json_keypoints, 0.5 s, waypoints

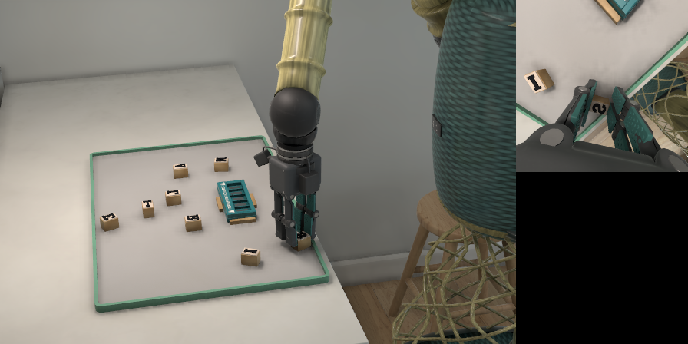R 527 222 37, 0 0 -100, -87 -49 0, 29. Camera 729 1558 840, -9 -89 -45, -99 11 -3
{"arm": {"points": [526.7, 222.2, 156.9, 548.4, 234.5, 37.0, 505.9, 210.4, 36.8]}}

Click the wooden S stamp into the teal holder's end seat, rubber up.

{"arm": {"points": [527.9, 218.5, 183.1, 545.1, 229.6, 63.2, 511.6, 208.0, 63.1]}}
